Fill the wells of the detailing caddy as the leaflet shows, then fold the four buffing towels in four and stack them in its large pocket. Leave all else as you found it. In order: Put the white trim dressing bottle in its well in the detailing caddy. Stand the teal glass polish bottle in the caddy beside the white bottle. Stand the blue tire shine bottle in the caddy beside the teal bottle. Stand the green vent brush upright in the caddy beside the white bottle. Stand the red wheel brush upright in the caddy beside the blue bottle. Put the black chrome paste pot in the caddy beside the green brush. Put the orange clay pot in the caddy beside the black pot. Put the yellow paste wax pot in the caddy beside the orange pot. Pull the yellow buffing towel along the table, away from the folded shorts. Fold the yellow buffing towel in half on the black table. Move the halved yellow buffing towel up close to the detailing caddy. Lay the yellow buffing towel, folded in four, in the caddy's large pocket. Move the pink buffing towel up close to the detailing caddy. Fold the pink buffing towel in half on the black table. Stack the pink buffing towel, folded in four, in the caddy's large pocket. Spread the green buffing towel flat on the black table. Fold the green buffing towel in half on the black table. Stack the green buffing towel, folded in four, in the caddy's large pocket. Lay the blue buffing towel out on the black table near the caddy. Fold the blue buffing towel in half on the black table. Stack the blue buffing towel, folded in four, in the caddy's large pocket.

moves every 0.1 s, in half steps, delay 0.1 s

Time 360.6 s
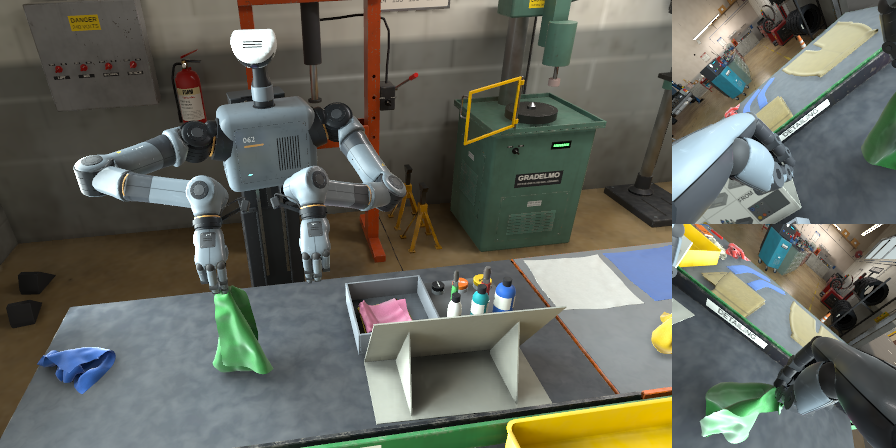C530 R429670481500600500514500401000t517545621i524556625m506552623r486542557e341623542 L481670488500600500486500599000t517458622i524447625m506450624r487458561e533658576

Li500502499
Lm500501500
Li500502499
hold
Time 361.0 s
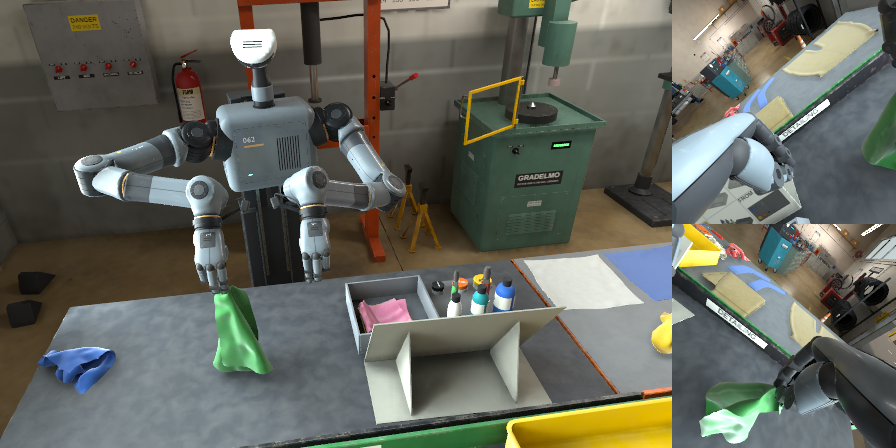C530 R429670481500600500514500401000t517545621i524556625m506552623r486542557e341623542 L481670488500600500486500599000t517459622i524448625m506450624r487458561e533658576

hold
hold
hold
hold
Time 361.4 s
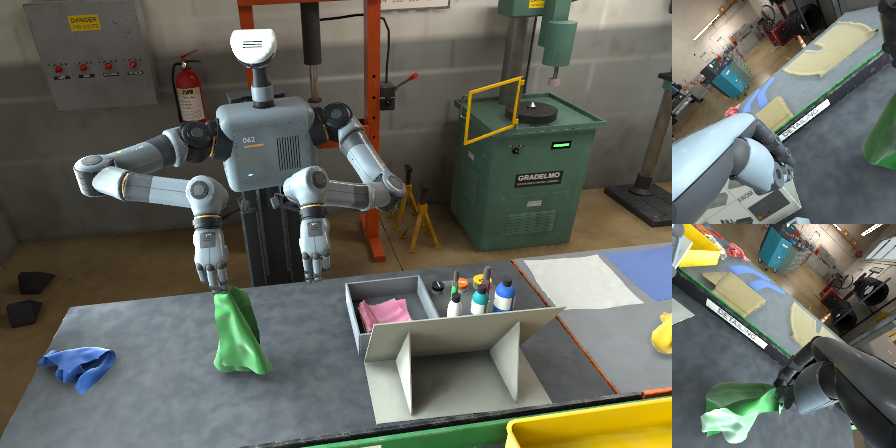C530 R429670481500600500514500401000t517545621i524556625m506552623r486542557e341623542 L481670488500600500486500599000t517459622i524448625m506451624r487458561e533658576

hold
hold
hold
hold
